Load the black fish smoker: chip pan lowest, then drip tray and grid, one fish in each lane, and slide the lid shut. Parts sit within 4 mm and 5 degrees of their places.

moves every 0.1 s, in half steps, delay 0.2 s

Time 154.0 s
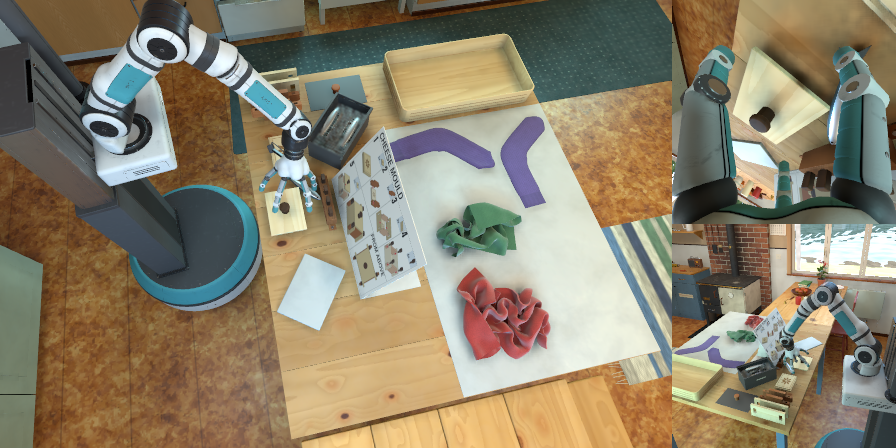C567 R466798403487591460599508485158t500410647i586473647m554572646r447573647l414472647e412660427

hold
hold
hold
hold
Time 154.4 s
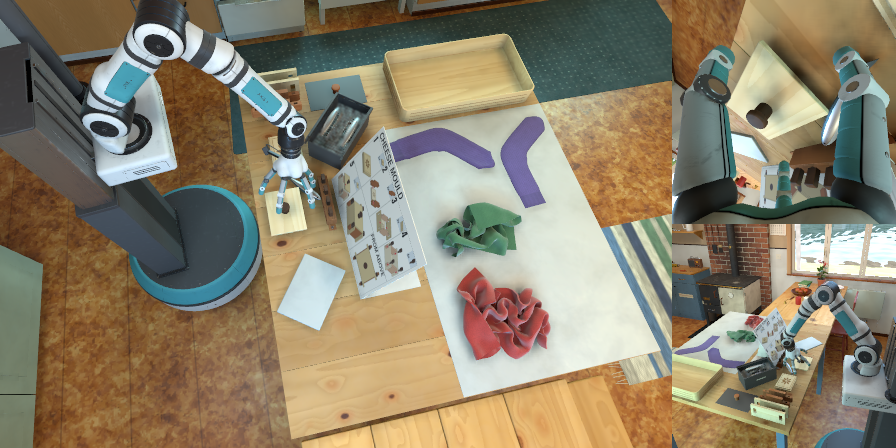C567 R466798403492590458600508498158t500410647i586473647m552573647r447573647l414472647e411659428

R499490498502502500500
R499484498502504500500
R499486498502508499500
R499494498503514497500
R499498494503520497500
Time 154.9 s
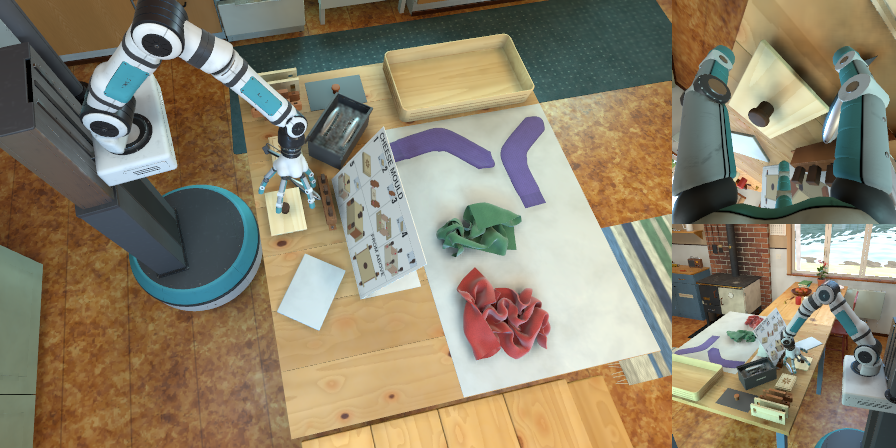C567 R466796403491591459600508496158t500410647i586473647m553573646r447573647l414472647e410658427

R498500491503524497500
R498502493503528497500
R498502493505526497500
R499502494503520497500
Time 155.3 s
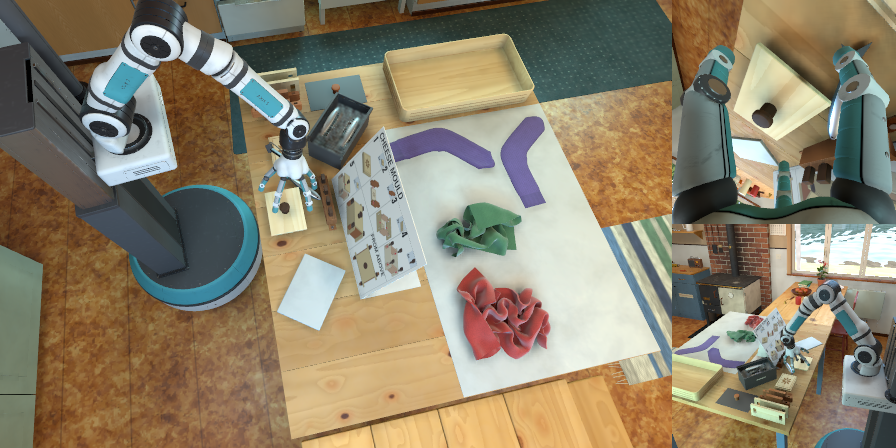C567 R466796402488592462598506483158t500410647i586473647m553573646r447573647l414472647e410658426

R499502496503514497500
R498502500502508499500
R498502500500506500500
R499504498500504500500
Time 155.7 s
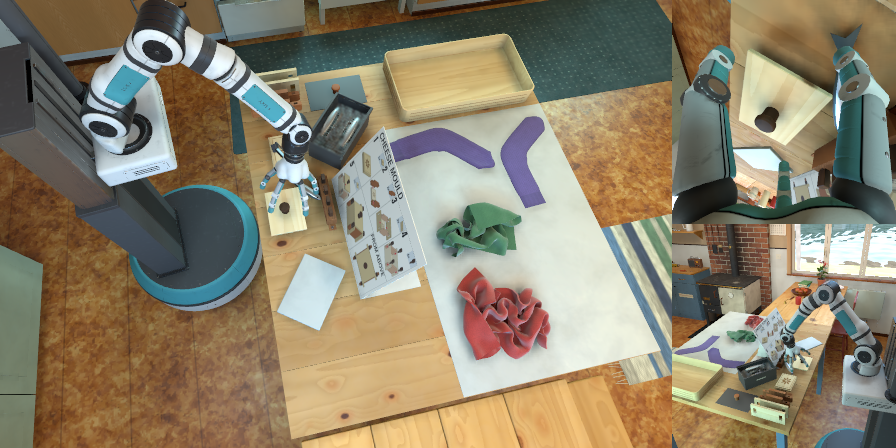C567 R466797401484593466595504468158t500410647i586473647m553573646r447573647l414472647e411659424

R499506498
R499508498
R498510501
R492506506
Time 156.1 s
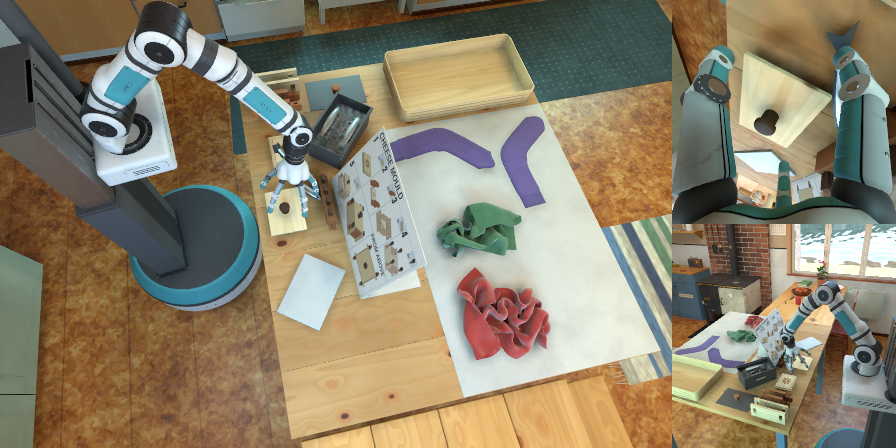C567 R466798401483593467594504465158t500410647i586473647m553573646r447573647l414472647e412660424

R486500509498498501500
R483500510497492503500
R485500511497486503500i500499500m501498501
R492498508496482501500
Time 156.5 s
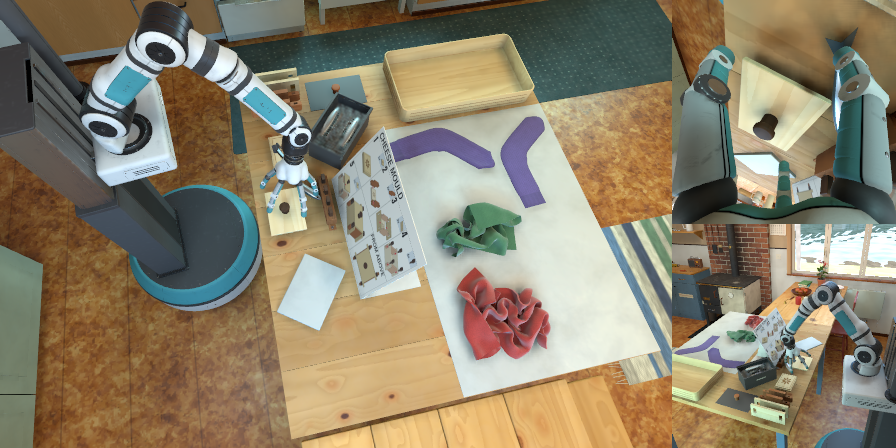C567 R465799402484593467594504465158t500410647i585473647m552575646r447573647l414472647e412660425

R493498504496480501500m501497501
R496498501497480503500
R496498501497482503500
R496498501497482503500m500497501
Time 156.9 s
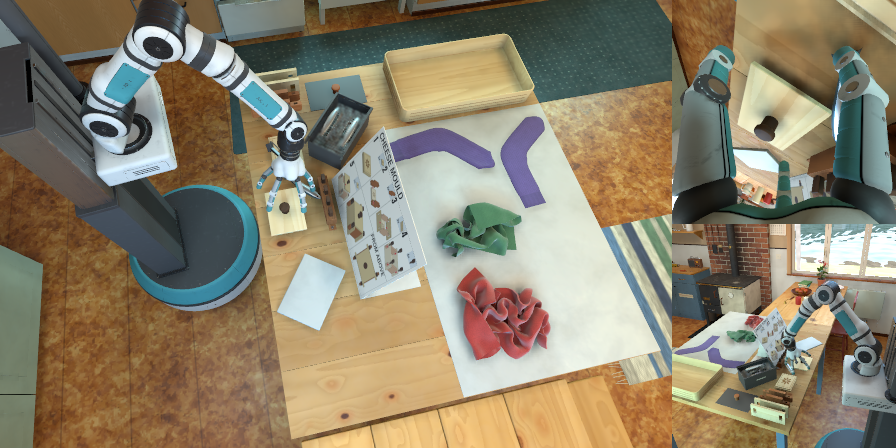C567 R463799404487592463597504476158t500410647i586472647m553574646r447573647l414472647e411659427

R496498501498480501500
R496498499496480501500
R494498499498482501500
R494498501498482501500
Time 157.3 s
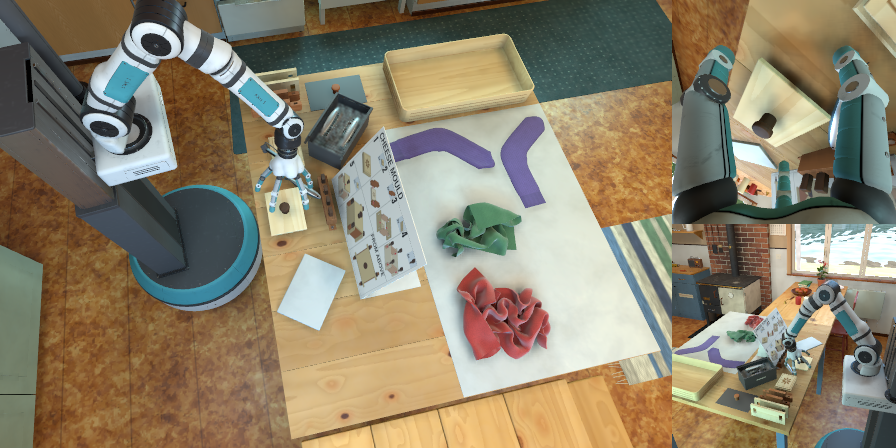C567 R463798404491591460599506490158t500410647i586472647m553573647r447573647l414472647e410658428

R492498500500482500500m500499500
R489498503500482500500m500501500
R485498503500482500500
R489498503
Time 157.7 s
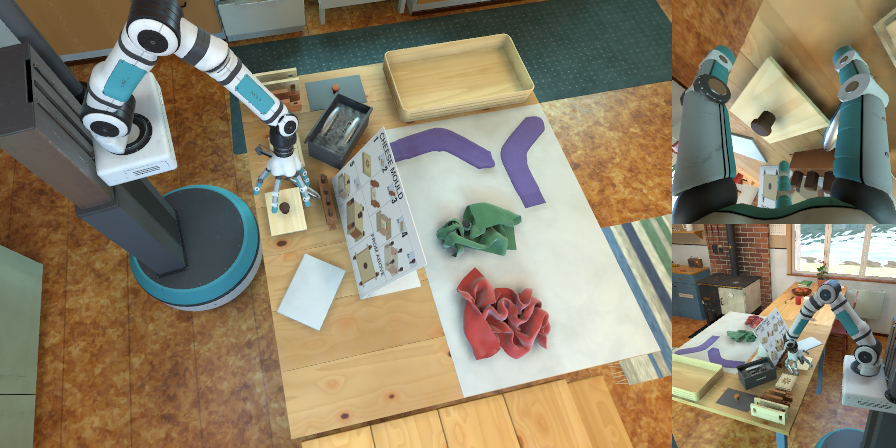C567 R462798404496590458600506504158t500410647i586472647m553571647r447573647l414472647e408657428

R494498501500496500500
hold
hold
hold
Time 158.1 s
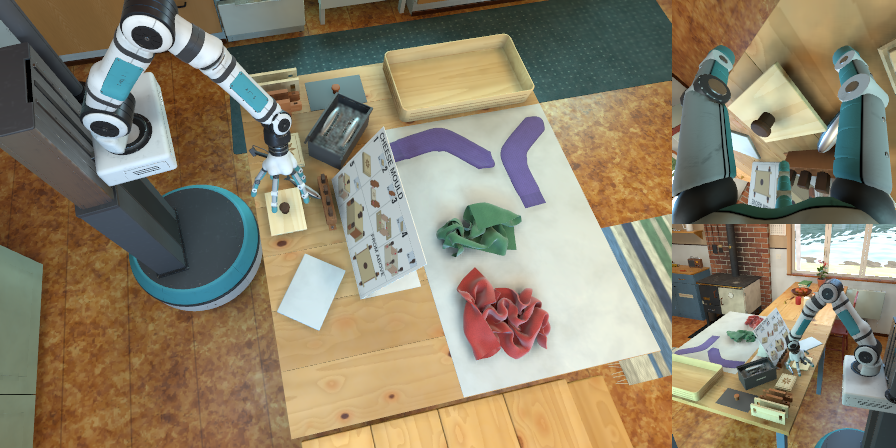C567 R460798405500590457599506512158t500410647i586472647m553572647r447573647l414472647e406655429

R502488492500500498500
R504480484499500494500
R506482477499502487500
R507490471500502484500
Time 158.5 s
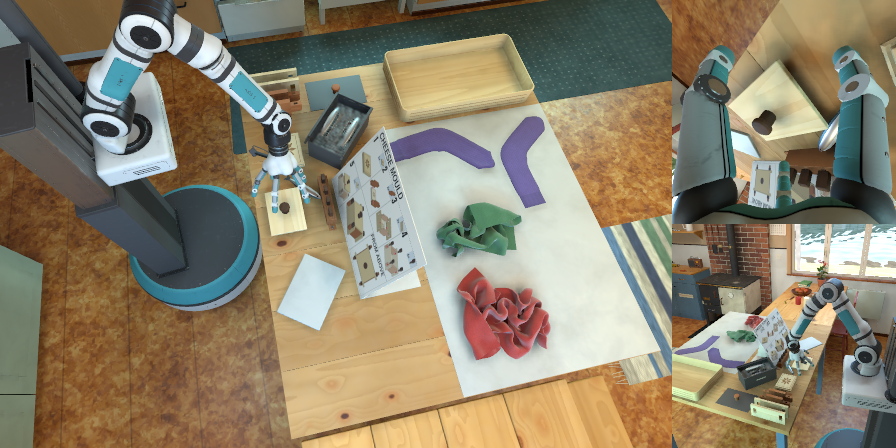C567 R461797404500590457599505512158t500410647i586472647m553572647r447573647l414472647e406655429

R510494467500502482500
R509494469499500479500
R506498475498500483500
R504504482499500487500
